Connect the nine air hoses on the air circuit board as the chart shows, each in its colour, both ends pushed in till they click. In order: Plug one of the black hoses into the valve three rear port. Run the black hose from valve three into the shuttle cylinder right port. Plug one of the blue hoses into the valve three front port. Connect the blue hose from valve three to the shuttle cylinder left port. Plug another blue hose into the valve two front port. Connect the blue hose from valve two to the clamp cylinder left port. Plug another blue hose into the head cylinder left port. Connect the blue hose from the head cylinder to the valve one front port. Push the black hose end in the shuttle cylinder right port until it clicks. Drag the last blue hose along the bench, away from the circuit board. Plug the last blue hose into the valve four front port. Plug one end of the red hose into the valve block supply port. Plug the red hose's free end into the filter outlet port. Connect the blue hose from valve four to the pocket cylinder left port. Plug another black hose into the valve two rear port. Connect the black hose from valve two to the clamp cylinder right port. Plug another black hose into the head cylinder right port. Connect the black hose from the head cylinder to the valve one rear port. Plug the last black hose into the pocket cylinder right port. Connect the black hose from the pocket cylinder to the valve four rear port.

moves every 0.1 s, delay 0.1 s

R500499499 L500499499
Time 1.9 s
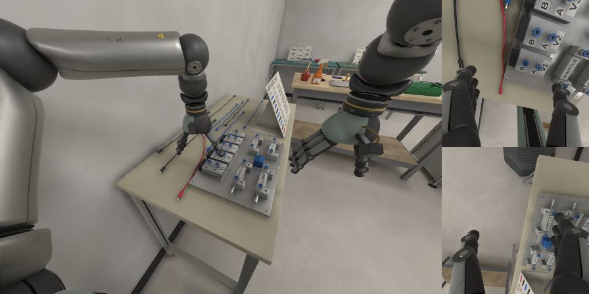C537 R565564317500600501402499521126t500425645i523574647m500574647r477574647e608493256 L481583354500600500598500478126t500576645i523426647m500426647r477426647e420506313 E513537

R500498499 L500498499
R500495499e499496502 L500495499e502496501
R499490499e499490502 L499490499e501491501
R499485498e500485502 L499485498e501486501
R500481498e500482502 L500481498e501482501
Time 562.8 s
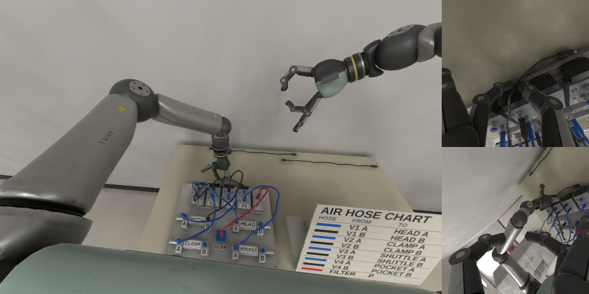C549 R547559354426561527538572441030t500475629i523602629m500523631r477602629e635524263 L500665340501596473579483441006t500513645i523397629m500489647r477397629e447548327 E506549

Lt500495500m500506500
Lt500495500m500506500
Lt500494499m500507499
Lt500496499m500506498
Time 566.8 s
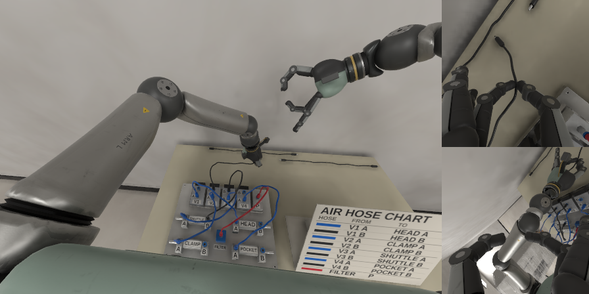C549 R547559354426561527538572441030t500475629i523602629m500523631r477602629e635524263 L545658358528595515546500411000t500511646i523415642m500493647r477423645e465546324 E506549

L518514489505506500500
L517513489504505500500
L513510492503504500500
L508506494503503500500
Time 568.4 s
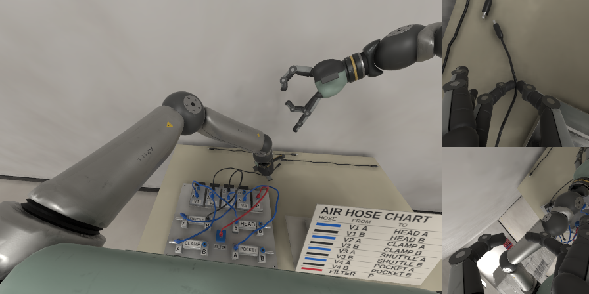C549 R547559354426561527538572441030t500475629i523602629m500523631r477602629e635524263 L559666346532594515526507404000t500511646i523415642m500494647r477423645e477552320 E506549

L503500490500504500500
L501500494
hold
hold
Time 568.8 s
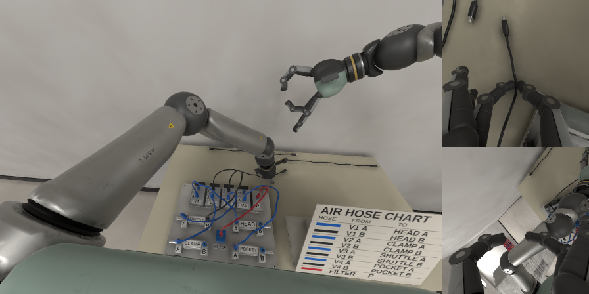C549 R547559354426561527538572441030t500475629i523602629m500523631r477602629e635524263 L561667343532594514521507402000t500511646i523415642m500494647r477423645e479551319 E506549

hold
Lt500480489i500498498m500529482r500497499
Lt500493495i500492495m500512492r500488494
Lt500508498i500490493m500491498r500482490
Lt500514499i500485489m500484499r500479486
Lt500515500m500482500r500486490
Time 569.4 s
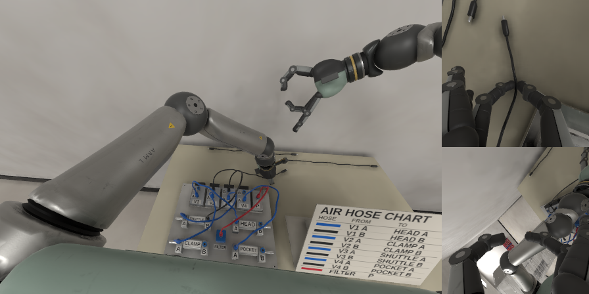C549 R547559354426561527538572441030t500475629i523602629m500523631r477602629e635524263 L561667342532594514521507402002t500512645i523408638m500492646r477413641e479551319 E506549

Lt500511501i500491492m500487501r500491492
Lt500505501i500496496m500495501
Lt500501500i500497497r500497498
L499496499i500496496
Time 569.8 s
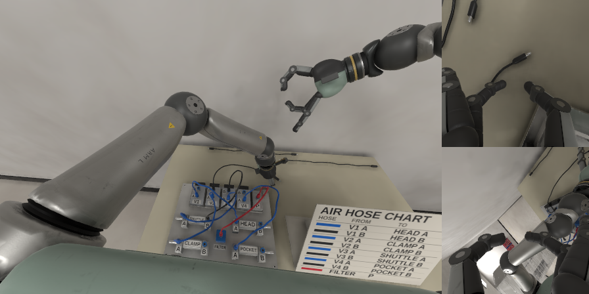C549 R547559354426561527538572441030t500475629i523602629m500523631r477602629e635524263 L561667343532594514521507402031t500525645i523401632m500476646r477399630e479551319 E506549

L498492498i500496496m500501500
L496485497
L493477497
L492472497
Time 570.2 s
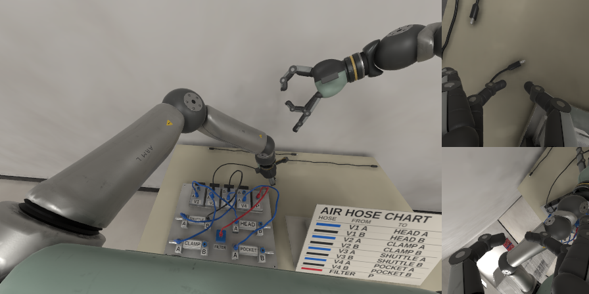C549 R547559354426561527538572441030t500475629i523602629m500523631r477602629e635524263 L560664342532594514521507402030t500525645i523402633m500477647r477397629e477549320 E506549

L491471496
L492467496i500496496
L492464496
L493459496
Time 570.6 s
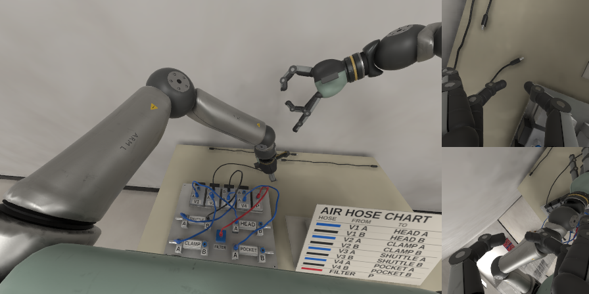C549 R547559354426561527538572441030t500475629i523602629m500523631r477602629e635524263 L557651341532594514521508402030t500525645i523402633m500477647r477397629e472538321 E506549

L493453496i500494494
L493449497
L494451496
L495458497i500496496
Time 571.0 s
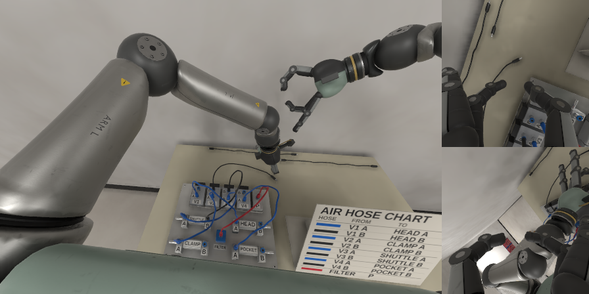C549 R547559354426561527538572441030t500475629i523602629m500523631r477602629e635524263 L554632340532594514521508402030t500525645i523401633m500477647r477397629e466524319 E506549

L496469498
L497483498
hold
L500497499
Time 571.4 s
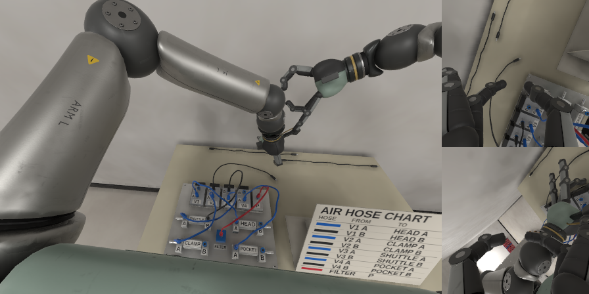C549 R547558354426561527538572442030t500475629i523602629m500523631r477602629e635524263 L553619339532594514521508402030t500525645i523401633m500477647r477397629e462516317 E506549

L499497499500500499500i500496496
L499497499
hold
R499503498499501500500t500504500m500496500 L498497500499499499500
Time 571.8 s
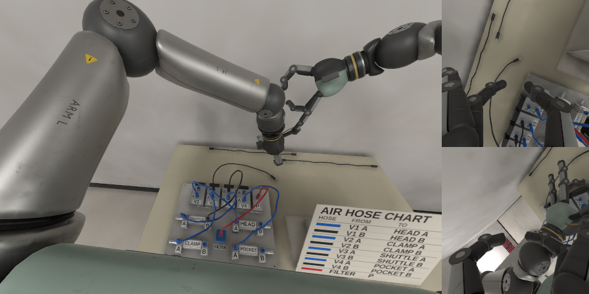C549 R547558354426562527538571441030t500475629i523603629m500523631r477602629e634523263 L553618339532594514521507402030t500525645i523402633m500477647r477397629e462516317 E506549

R500508497497503500500t500502499i500499501m500497498 L496496500498496499500i500496496
R502517497493507500500t500506498i500496504m500490496r500496504 L493494501495490497500
R505527496487512499500t500502500i500501500m500498500r500501500 L490491502492483495500
R506534495483515498500t500502499i500499501m500496499r500499501 L485490502490478495500
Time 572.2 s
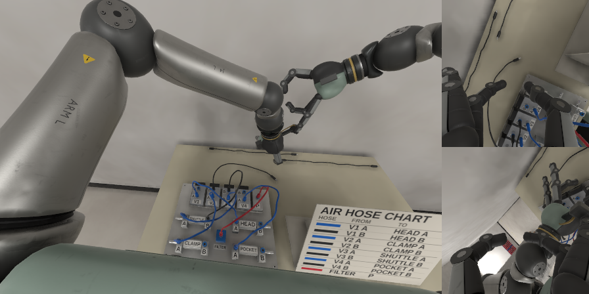C549 R548562354428564527536567435023t500478628i523602629m500519629r477602630e634524264 L552617340533594513528503404030t500525645i523402633m500477647r477397629e460516318 E506549

R507537494482516497500t500505498i500497502m500492497r500498502 L484490502489476495500i500496496
R508539494481518496500t500500501i500502498m500502501r500501499 L484490503488475495500i500494494
R509541493481519495500t500499501m500504502 L484489503487474494500
R509543493481518495500i500504496e494500512 L485487503487474494500
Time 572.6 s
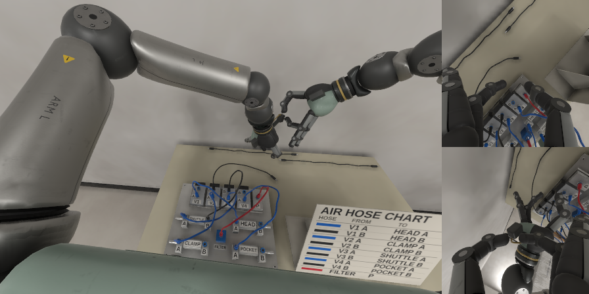C549 R552578352437574525519546413013t500481627i523598633m500512627r477600632e635527265 L546613341536593510559485421030t500525645i523402633m500477647r477397629e450518321 E506549

R509541494482518494500i500504496e493500514 L484489503487475495500i500496496
R509540494483519493500e492502516 L484489503487475495500
R509541494483519493500i500502498 L484489503487475495500
R509543494483519492500 L484488502486475495500
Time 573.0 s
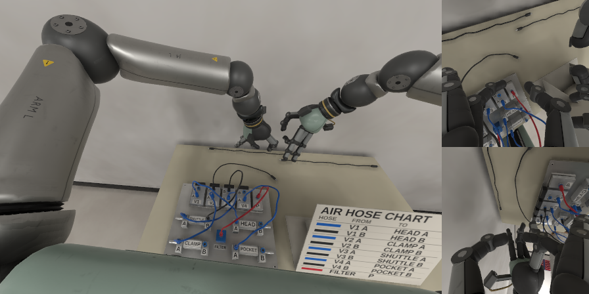C549 R557597350450584519496520402021t500479629i523599632m500518630r477601631e632527270 L540608343541591507582467453030t500525645i523401633m500477647r477397629e439521322 E506549

R509543494484519491500 L484488503486475495500
R510544494485520490500 L483489503485475496500i500496496
R510546494485520489500i500502498e483507527 L484489502485475496500
R510546494486519489500i500505496e479507529 L484488503486475496500
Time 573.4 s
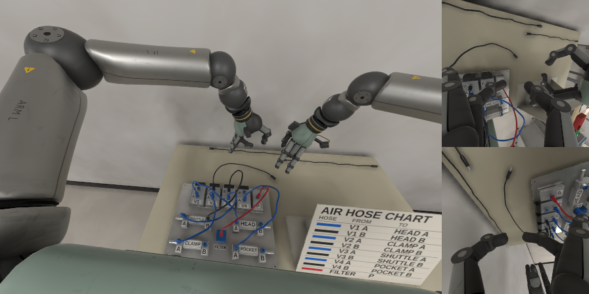C549 R562617347465593509468497405022t500479629i523598633m500519630r477601631e628531279 L534603344545589504589455495030t500525645i523402633m500477647r477397629e429525322 E506549

R510546494487519488500 L484488503485475496500
R510547494488518487500 L483488503484474495500i500496496
R508546494490516489500 L483488503485475496500
R506543495493512491500i500502498 L484489503485476496500
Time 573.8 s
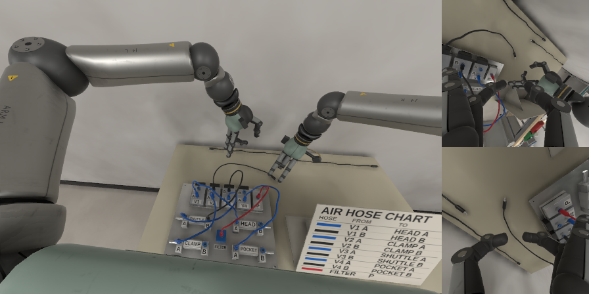C549 R567638345483598497441487420022t500479629i523601631m500519630r477601631e619536291 L527598346550587502579454539030t500525645i523402633m500477647r477397629e419529321 E506549

R505538496496507494500 L485488502484475496500
R502528498499503497500 L485488502484476496500i500496496
R500518498i500503498 L484488502484476496500
R499509499 L484489502483476496500e485506495
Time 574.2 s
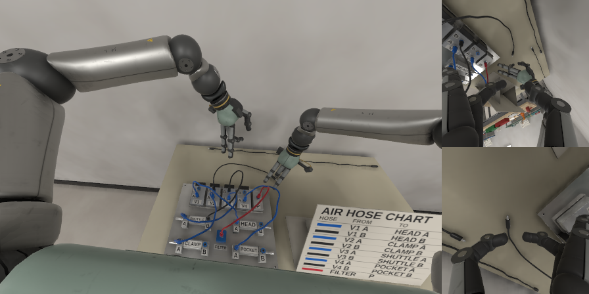C549 R570655343491599491430487429022t500479629i523600631m500519630r477601631e614544297 L521593348554584501555463575030t500525645i523402633m500477647r477397629e411532319 E506549

Ri500502498 L484488503483476496500e485503494
L484488503483476496500i500496496
L485488503483477496500
R500499499 L485489503483478497500
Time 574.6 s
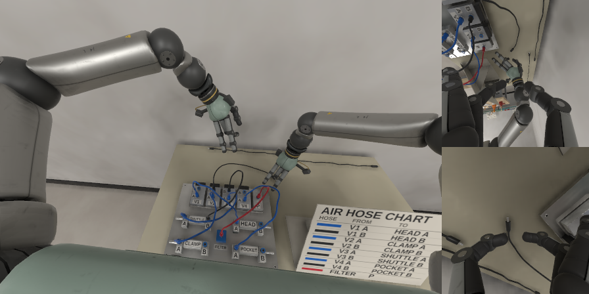C549 R570657344491599492430488429022t500479629i523603629m500519630r477601631e613546298 L514588350559581501522483596030t500525645i523402634m500477647r477397629e403534316 E506549

L484489503483477497500
L484488502482477496500i500496496
L484488502482477496500
L484488503482477496500
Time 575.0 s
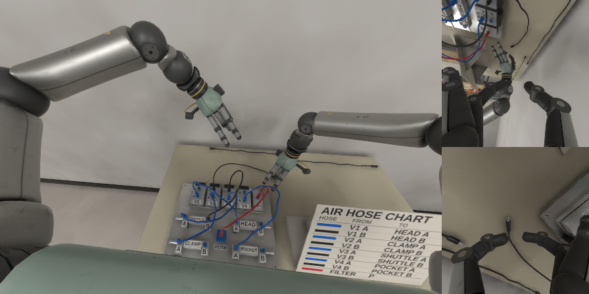C549 R570657344491599492430488429022t500479629i523603629m500519630r477601631e613546298 L508583351563578501488509599030t500525645i523403634m500477647r477397629e397537313 E506549

L485488503482477496500
L485489502481478496500i500496497
L485489502482479496500
L485488503482479496500
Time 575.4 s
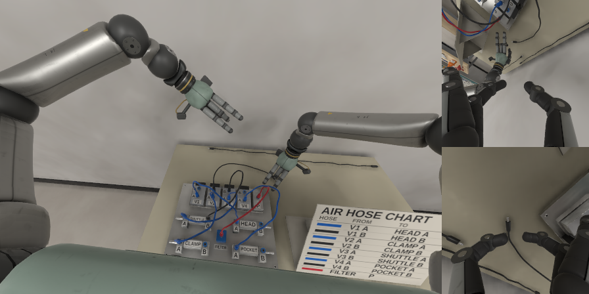C549 R570657344491599492430488429022t500479629i523603629m500519630r477601631e613546298 L501578353567574502457536583030t500525645i523403634m500477647r477397629e391540310 E506549

L485488502481478496500i500496496
L485488502481478496500
L485488502481479496500i500496497e491501493
L485489503481479496500e492500493
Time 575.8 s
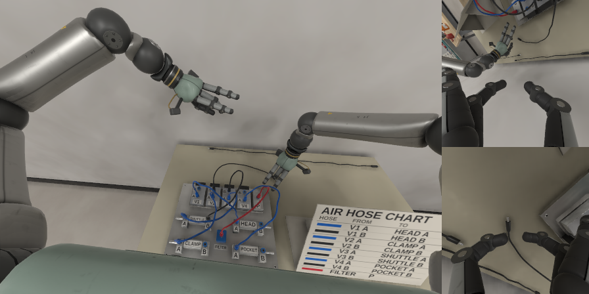C549 R570657344491599492430488429022t500479629i523603629m500519630r477601631e613546298 L495573355570571504437559551030t500525645i523401632m500477647r477397629e386542306 E506549

L485488503481479495500
L484488502480479495500
L484487502480479495500
L485487503480479495500
